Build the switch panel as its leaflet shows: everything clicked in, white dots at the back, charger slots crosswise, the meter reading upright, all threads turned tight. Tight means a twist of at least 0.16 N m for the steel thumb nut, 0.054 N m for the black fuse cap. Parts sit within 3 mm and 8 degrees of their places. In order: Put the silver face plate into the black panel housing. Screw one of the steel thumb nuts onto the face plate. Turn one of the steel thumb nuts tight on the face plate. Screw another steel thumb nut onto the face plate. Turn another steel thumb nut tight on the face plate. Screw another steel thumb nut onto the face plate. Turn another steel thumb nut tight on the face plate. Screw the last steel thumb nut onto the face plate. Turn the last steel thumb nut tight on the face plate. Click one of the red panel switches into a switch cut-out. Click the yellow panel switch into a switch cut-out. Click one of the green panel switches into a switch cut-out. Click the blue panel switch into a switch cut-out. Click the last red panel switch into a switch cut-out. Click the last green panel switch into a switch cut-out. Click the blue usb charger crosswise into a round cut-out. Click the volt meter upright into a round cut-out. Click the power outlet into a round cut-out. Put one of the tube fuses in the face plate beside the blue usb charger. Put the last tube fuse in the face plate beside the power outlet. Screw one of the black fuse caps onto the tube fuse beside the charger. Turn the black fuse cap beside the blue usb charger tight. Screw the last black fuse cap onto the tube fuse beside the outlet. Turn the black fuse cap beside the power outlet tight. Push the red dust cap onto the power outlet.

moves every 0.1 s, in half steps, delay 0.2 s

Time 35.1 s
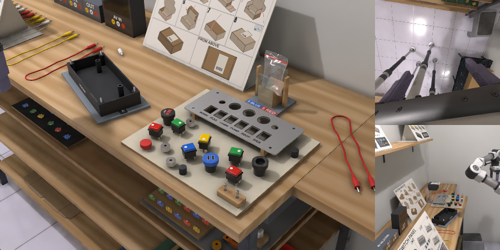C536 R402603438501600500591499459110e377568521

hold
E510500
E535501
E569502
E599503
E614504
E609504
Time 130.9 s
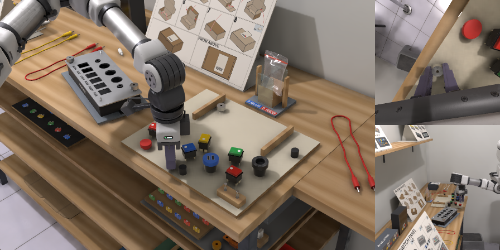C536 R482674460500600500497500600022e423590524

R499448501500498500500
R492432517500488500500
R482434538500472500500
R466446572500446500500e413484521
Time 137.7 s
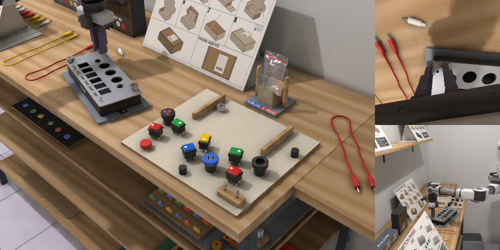C536 R427663577500600500574500433022e354605526

R501504501500500500507
hold
hold
R500500500501474499500
R499498499501430499500
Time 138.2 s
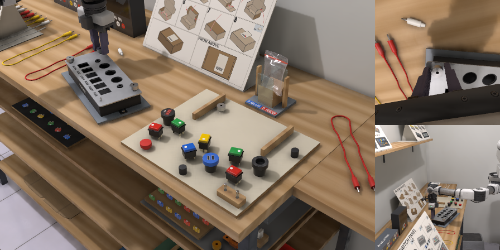C536 R427664577499600500574500433029e354605526

R499498499500394500500
R500498500500380500500e500498500
R500498500500378500500
R500498500501378501500
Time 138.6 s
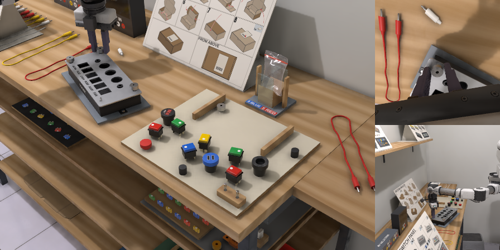C536 R427664577500600500597500477029e354604526

R497500500501378501500
R500500500500378500500
R500500500501378499500
R501500501503378500500
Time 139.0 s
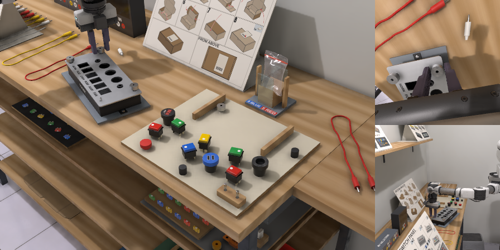C536 R427664577500600500581500558029e354603526

R500500500501378501500e499498499
R500500500500378500500
R500500500500378500500
R500500500501378499500
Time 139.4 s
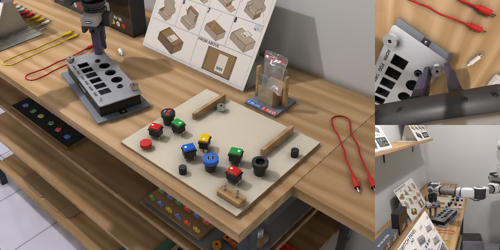C536 R427663577500600500510500599029e354602526

R500500500503378500500
R500500500501378501500
R500498500500380500500
R500500500500378500500
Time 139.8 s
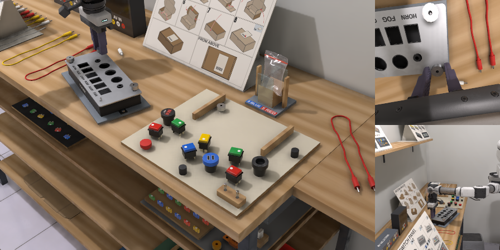C536 R427664577500600500432500574029e354600525

R499500501501378499500
R500500500501378501500
R500500500501378501500e501492499
R500500500500378500500
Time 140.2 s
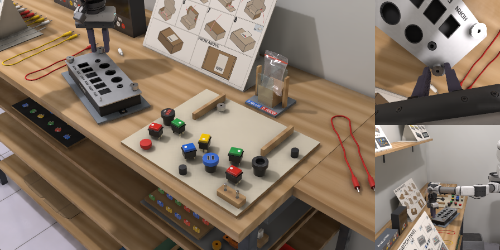C536 R427663577500600500400500498029e354598525

R500500500501378499500
R500498500501378501500
R500498500501378501500
R500500500500378500500
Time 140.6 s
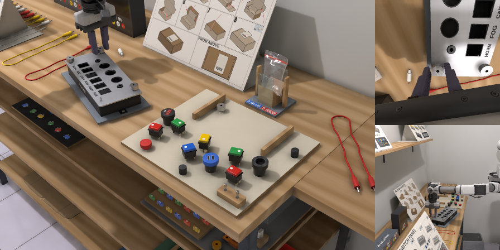C536 R427663577500600500435500424029e354596525

R500500500501404499500
R500500500500450500500
R500500500500486500500
hold
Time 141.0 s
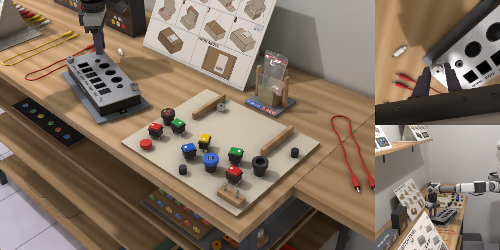C536 R427663577500600500503500400029e355592524

R500500500500500500500
hold
R500500500500500500472
hold
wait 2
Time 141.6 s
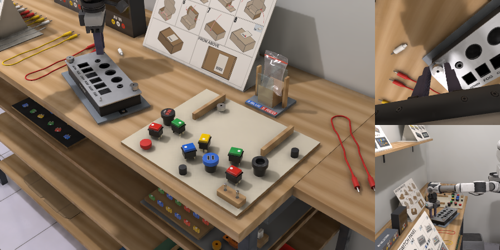C536 R427663577500600500505500400029e356591524

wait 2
R500500503500508500500
R500500503500548500500
R500500503500592500500
R499500501500620500500
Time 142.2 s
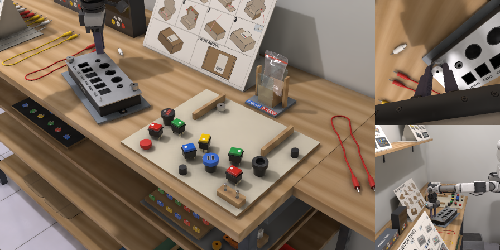C536 R427663576500600500503500400022e356592524

R501500501500626500500
R501500501500626500500
R501500501500626500500
R500500503500626500500
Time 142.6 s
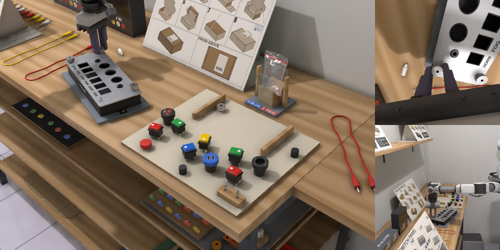C536 R427663576500600500436500423022e355594525

R500500503497626500500
R501500501497626500500
R501502501500626500500
R501502501501626499500
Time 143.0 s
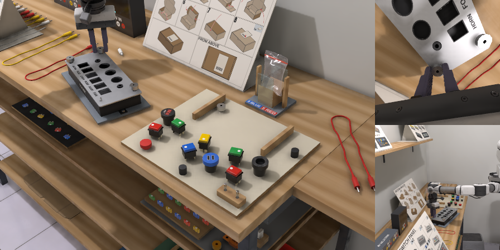C536 R427663577500600500400500498021e354597525

R501502501499626499500
R501502501499626499500
R501502501499626499500
R501502501499626499500
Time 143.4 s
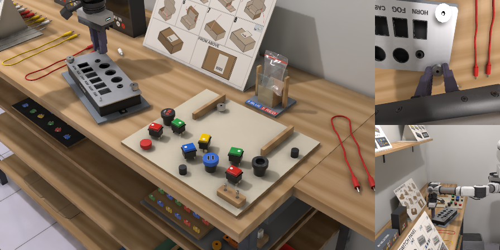C536 R427663577500600500434500575021e354599525

R501502501499626499500
R501502501499626499500
R501502501499626499500
R501502501500626500500
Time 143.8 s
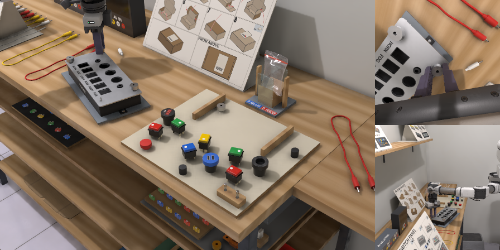C536 R427663577500600500514500599021e354601526

R501502501500626500500
R501502501500626500500
R501502501497626500500
R500502500497626500500
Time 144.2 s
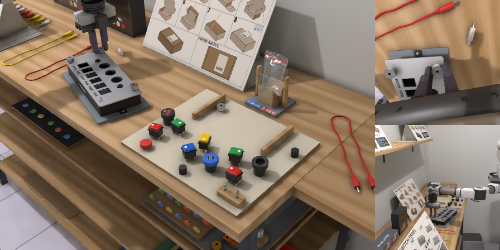C536 R427663577500600500585500553021e353603526

R500502500500626500500
R501502501500626500500
R501502501500616500500
R501502501500576500500
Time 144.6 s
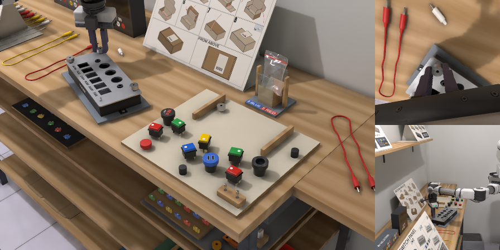C536 R427663577500600500595500469021e353604526

R500502500500532500500
hold
hold
R500502500500500500510
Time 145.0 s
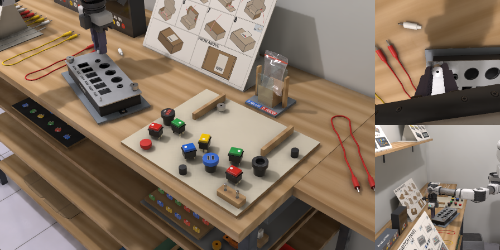C536 R427663577500600500565500424021e354605526

R500502500500500500508
hold
hold
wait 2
R500498500500492500500
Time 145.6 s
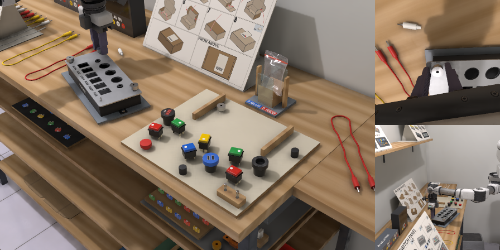C536 R427664577500600500565500424031e354605526

R500500500500454500500
R500500500500410500500e500502500
R500500500500384500500
R500500500500378500500
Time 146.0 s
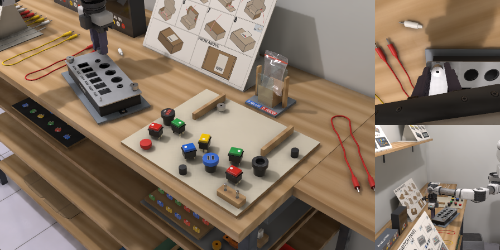C536 R427664577500600500573500431029e354605526

R500500500501378501500
R500500500501378501500
R500500500503378500500
R500500500501378499500
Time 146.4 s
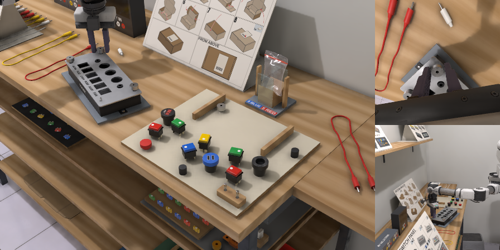C536 R427664577500600500600500507029e354604526

R500500500501378499500e500498500
R500500500500378500500
R500500500500378500500
R500498500500378500500
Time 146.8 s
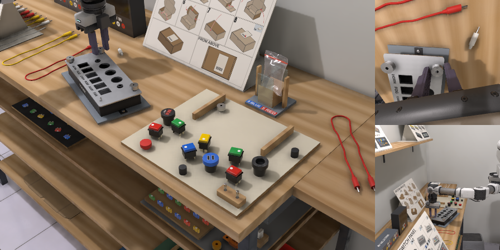C536 R427664577500600500561500579029e354603526

R500500500501378501500
R500500500501378501500e500496500
R500500500503378500500
R500500500501378499500
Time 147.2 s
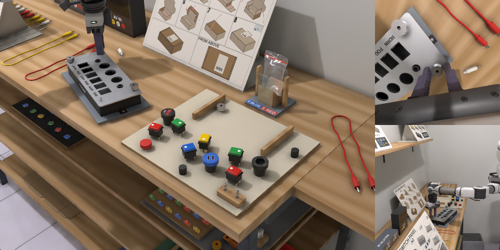C536 R427664577500600500481500598029e354601526

R500500500500378500500
R500500500500378500500
R500500500501378501500
R499500501501378501500
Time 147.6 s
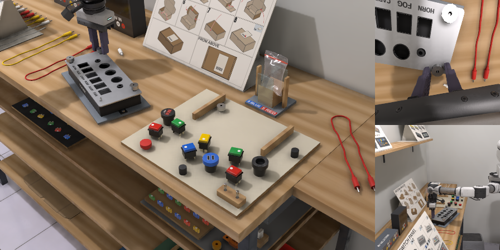C536 R427664577500600500414500551029e354600525

R500498500503380500500
R500500500501380499500
R500500500500378500500
R500500500500378500500e503494500
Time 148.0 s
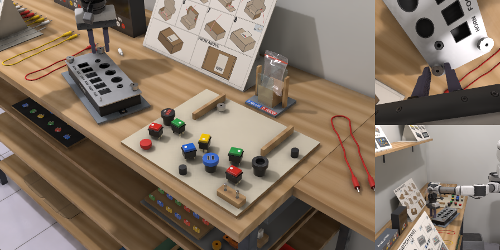C536 R427664577500600500405500470029e354597525

R500498500501378501500
R500500500500386500500
R500500500500424500500
hold
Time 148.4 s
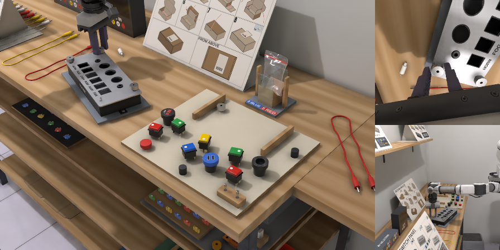C536 R427664577500600500459500409029e355595525

R500500500
hold
hold
R500500500500500500471
hold
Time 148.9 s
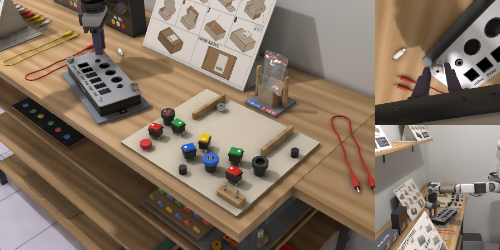C536 R427664577500600500492500400029e355593525

hold
hold
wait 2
R501500501500526500500
R501500501500570500500
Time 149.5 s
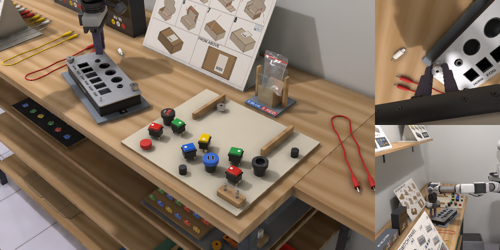C536 R427664577500600500492500400021e355593525

R501500501500606500500
R501500501500620500500
R501500501499622499500
R501500501499624499500
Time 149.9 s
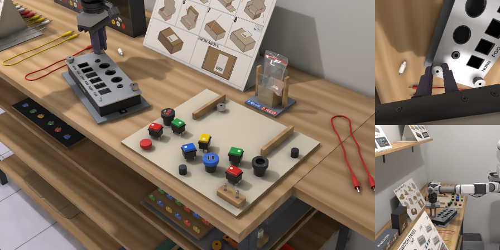C536 R427664577500600500444500417021e355595525

R501500501499624499500
R500500500500624500500
R500500500500622500500
R500500500499622499500
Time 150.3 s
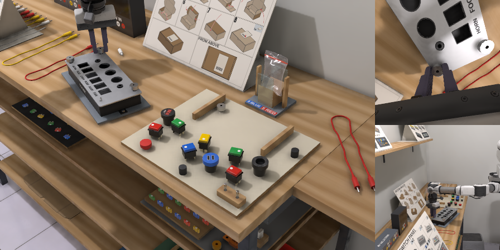C536 R427664577500600500401500486021e354597525

R500500500497622500500
R500500500499622501500
R500500500500622500500
R500500500499622499500
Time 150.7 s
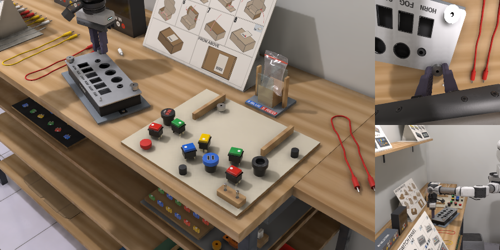C536 R427664577500600500424500565021e354600525

R500500500499622499500
R500500500497622500500
R500500500499622501500
R500500500499622501500
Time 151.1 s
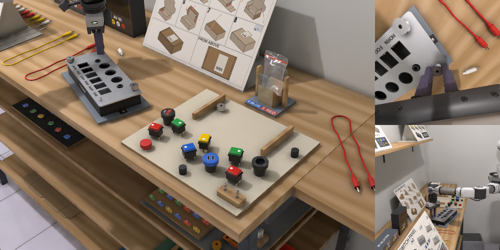C536 R427664577500600500499500600021e353601525

R500500500497622500500
R500500500497622500500
R500500500497622500500
R501502501500622500500
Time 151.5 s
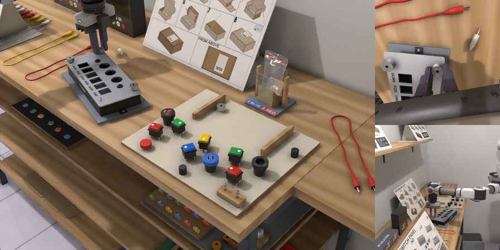C536 R427664577500600500574500567021e353603526

R501502501500622500500
R501502501500622500500
R501502501499622501500
R501502501497622500500
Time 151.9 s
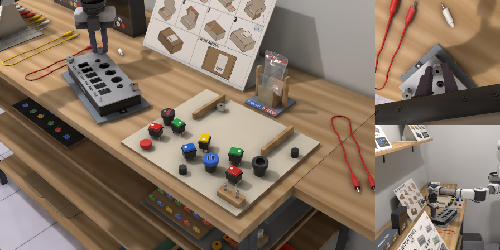C536 R427664577500600500599500489021e353604526

R501502501499598499500
R501502501500552500500
hold
hold
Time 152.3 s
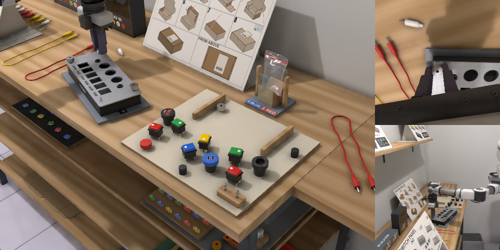C536 R427664577500600500566500425021e354605526

R501500501500500500510
R501500501500500500508
hold
hold
hold
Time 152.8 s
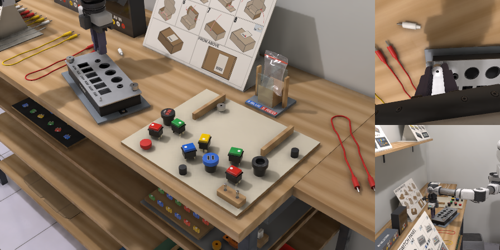C536 R427664577500600500564500423021e354605526

hold
R500500500500492500500
R500500500500452500500
R500502500500408500500
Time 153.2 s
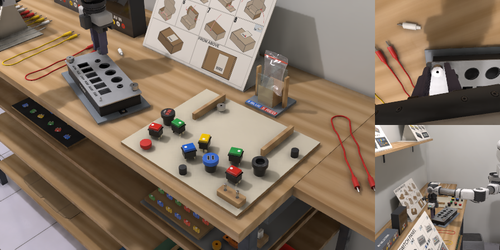C536 R427664577500600500564500423029e354605526

R500500500503384500500e500500500
R500500500501380501500
R499500499500378500500
R500500500500378500500
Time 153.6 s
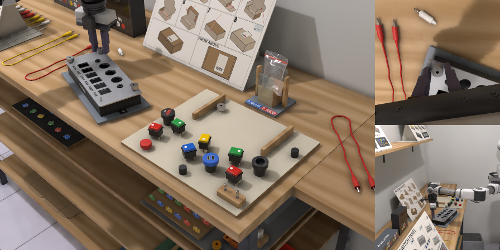C536 R427664577500600500594500465029e354605526

R500500500503378500500
R500500500501378501500
R500500500500378500500e500498500
R500500500501378499500
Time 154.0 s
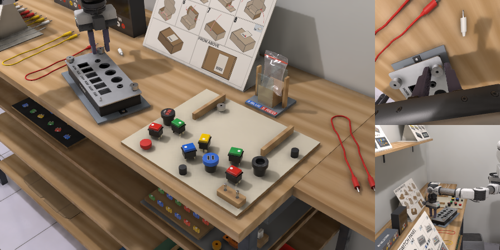C536 R427664577500600500588500547029e354604526

R500500500501378499500
R500500500501378501500
R500500500500378500500
R500500500500378500500
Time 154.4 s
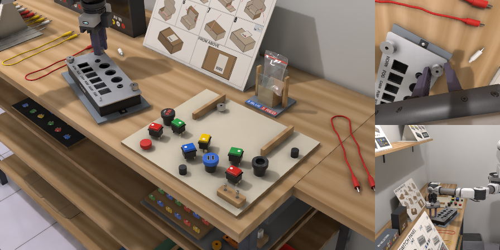C536 R427664577500600500523500597029e354603526

R500500500503378500500e500496500
R500498500501378501500
R500500500500378500500
R499500501500378500500
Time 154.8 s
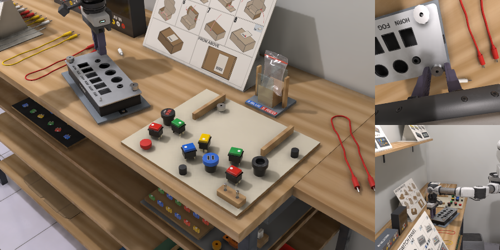C536 R427664577500600500442500582029e354601526

R500500500503378500500
R500500500501378501500
R500500500500380500500
R500500500500380500500
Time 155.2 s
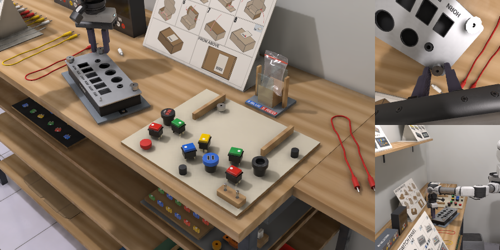C536 R427664577500600500401500511029e354599525

R500500500501378501500
R500500500501378501500e501490499
R500498500503378500500
R500500500501386499500
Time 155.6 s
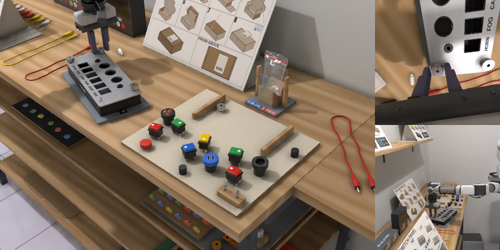C536 R427664577500600500425500433029e355596525

R500500500500424500500
hold
hold
hold
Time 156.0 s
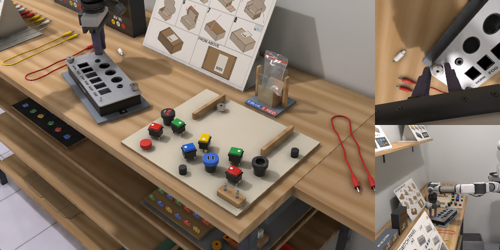C536 R427664577500600500489500401029e355593525

R500500500500500500472
hold
hold
hold
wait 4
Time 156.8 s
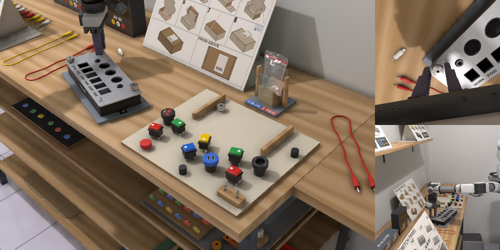C536 R427664577500600500492500400029e355593525

hold
hold
R500500503501526499500
R501500501500570500500
R501500501500606500500
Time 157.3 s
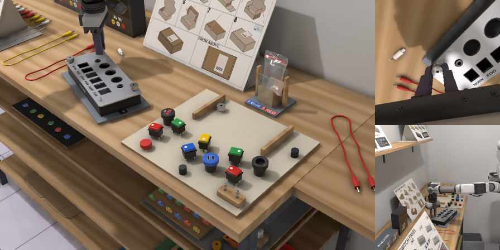C536 R427664577500600499491499400021e355593525

R501500501500620500500
R501500501499624499500
R501500501499624499500
R501500501499624499500
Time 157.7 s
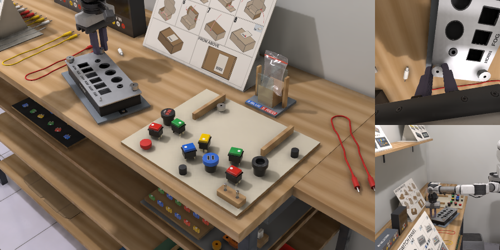C536 R427664577500600500428500430021e355595525

R501500501499624499500
R501500501499624499500
R501500501500622500500
R501500501500622500500
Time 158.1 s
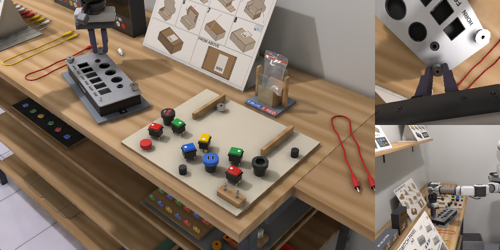C536 R427664577500600500400500508021e354598525

R501500501499624499500
R501500501499624499500
R501500501499624499500
R501500501500624500500
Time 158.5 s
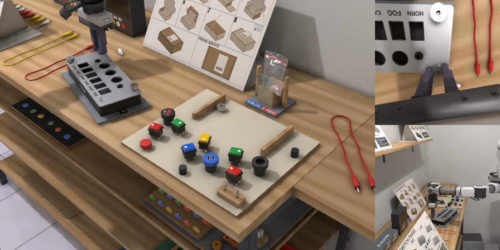C536 R427664577500600500440500580021e354600525

R501500501499624499500
R501500501497622500500
R501500501499622501500
R501500501500624500500
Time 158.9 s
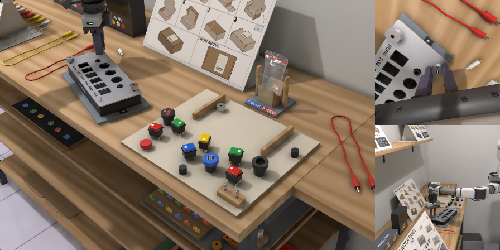C536 R427664577500600500520500598021e353602526

R501500501499624499500
R501500501497624500500
R501500501497622500500
R501500501499624499500
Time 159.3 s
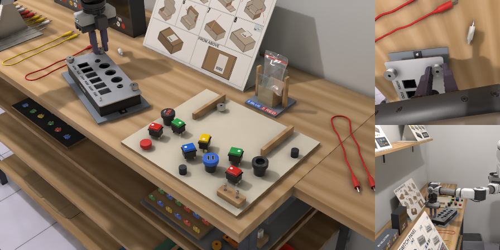C536 R427664577500600500586500550021e353603526

R500500500500624500500
R500500500500624500500
R500500500499622499500
R501500501499596499500
